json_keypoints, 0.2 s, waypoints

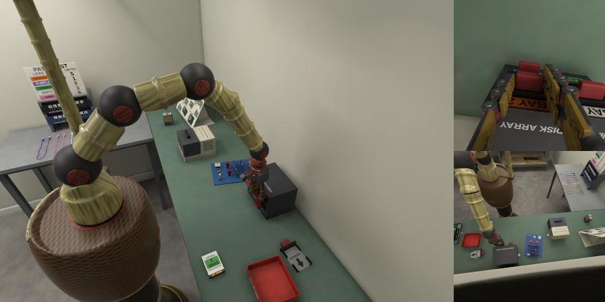R 648 206 137, 4 2 -100, -44 90 0, 44. Base. Camera 416 -609 1036, 8 79 -60, 99 -12 -2
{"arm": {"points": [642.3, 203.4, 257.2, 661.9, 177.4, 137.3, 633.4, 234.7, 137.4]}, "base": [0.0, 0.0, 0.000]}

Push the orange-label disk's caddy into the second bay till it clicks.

{"arm": {"points": [639.7, 203.2, 257.0, 657.0, 181.1, 137.2, 632.9, 229.9, 137.1]}, "base": [0.2, 0.0, 0.000]}
